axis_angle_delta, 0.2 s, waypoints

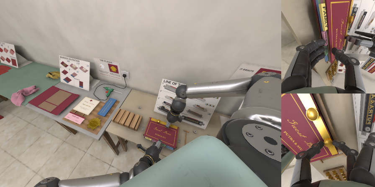R 336 -374 84, 0 0 -100, 39 -92 0, 22, tips 0 -20 144, 23 102 130, 0 19 146, -23 101 131. L 257 -230 67, 37 -72 -58, 26 -52 81, 16, tips 0 18 144, 23 -16 147, 0 -16 147, -23 -16 146. Base. Head -26 46. Camera 125 -38 757, 62 -30 -72, -44 -90 0

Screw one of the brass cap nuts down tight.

right position: 0.0 0.1 0.0; rotation: 0.01 0.01 -1.00 8.9; gripper: 0.4; thumb: 0.0 1.8 -0.8; index: 0.0 -0.4 0.4; middle: 0.0 -2.8 -1.4; ring: 0.0 -0.3 0.3
left position: 0.1 0.0 0.0; rotation: -0.29 -0.84 -0.45 0.1; gripper: 1.7; thumb: 0.0 0.1 0.0; index: 0.0 0.4 -0.1; middle: 0.0 -0.1 0.0; ring: 0.0 0.0 0.0
base: 0.0 0.0 0.0
head: 0.1 0.0
